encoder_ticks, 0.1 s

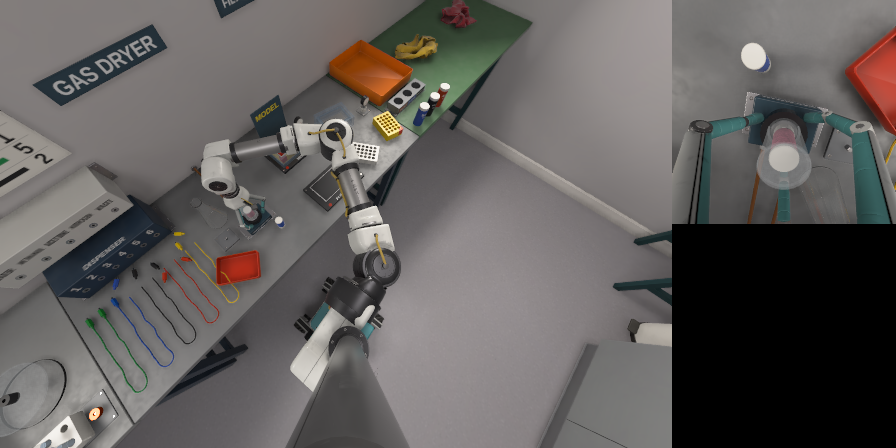R joints 109 41 -102 92 -79 88 164, 549 -141 54, 0 0 -100, 41 91 0, 70, tips 0 -42 200, 35 20 200, -35 20 200. Torso joints 314. Camera 67 -53 891, 21 -29 -93, -81 -59 0
3284,2515,892,3097,1148,3047,3915,70,0,-42,200,35,20,200,-35,20,200,314

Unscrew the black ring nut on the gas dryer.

3282,2513,891,3095,1148,3048,3909,51,0,-36,199,33,19,200,-33,20,200,314
